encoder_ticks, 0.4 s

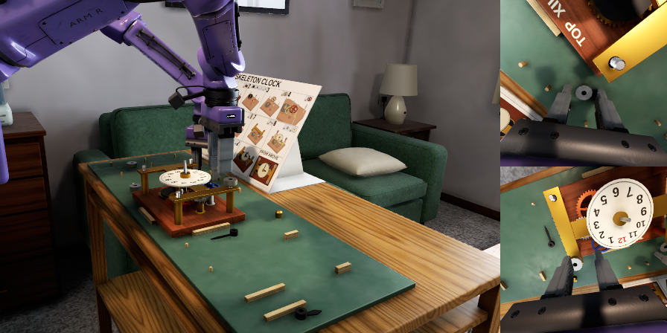R joints 123 21 49 96 101 75 -141, 506 -92 925, -1 0 -100, 8 100 0, 37. L joints 114 6 31 74 -24 -61 94, 577 111 833, -1 0 -100, -65 76 0, 40. Torso joints 714. Base. Camera 109 -820 1179, 52 80 -30, 84 -54 3
3449,2289,2606,3139,3197,2897,449,37,3349,2119,2406,2896,1775,1354,3116,40,714,0,0,2048

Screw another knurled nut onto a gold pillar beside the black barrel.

3437,2306,2590,3121,3186,2894,362,37,3326,2119,2409,2886,1755,1366,3128,40,715,0,0,2048
